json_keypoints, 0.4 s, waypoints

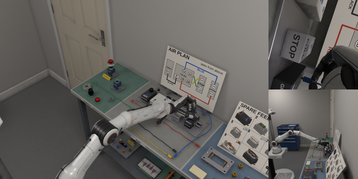R 982 -169 76, 44 -81 -39, 88 48 0, 0, tips 25 55 153, 27 78 155, 10 61 99, -14 57 89, -30 56 80. Base. Camera -128 -658 1307, 55 51 -66, 67 -75 -1
{"arm": {"points": [929.0, -72.1, 122.2, 973.3, -174.1, 76.0, 990.9, -164.5, 76.0], "thumb": [25.0, 54.9, 152.7], "index": [26.5, 77.9, 155.2], "middle": [9.5, 61.3, 98.5], "ring": [-13.8, 57.1, 88.7], "little": [-29.8, 56.3, 79.6]}, "base": [0.0, 0.0, 0.000]}

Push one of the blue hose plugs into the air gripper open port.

{"arm": {"points": [927.1, -74.8, 107.6, 970.2, -176.7, 60.0, 988.0, -167.1, 59.9], "thumb": [26.9, 70.3, 145.2], "index": [29.5, 61.5, 146.3], "middle": [9.5, 61.2, 91.6], "ring": [-13.7, 58.1, 82.1], "little": [-29.7, 57.7, 74.5]}}
